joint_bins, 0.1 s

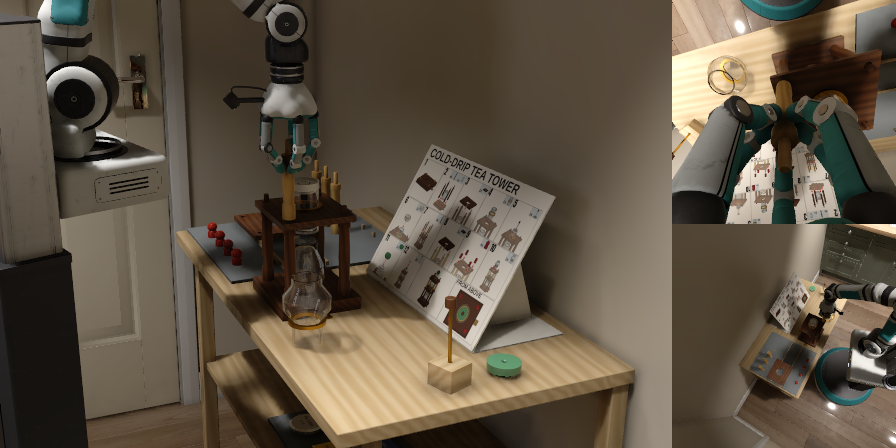R joints 34 -2 134 0 49 -40, 356 -194 294, 0 1 -100, 99 11 0, 17, tips 0 -17 146, 16 -5 146, 10 13 146, -10 13 146, -15 -5 146. Torso joints 682. Base. Camera -581 -1522 715, 59 75 -31, 79 -62 0

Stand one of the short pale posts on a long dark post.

128 129 128 128 127 128 3 128 128 128 128 128 128 128 128 128 128 128 128 128 128 128 128 128 128 128
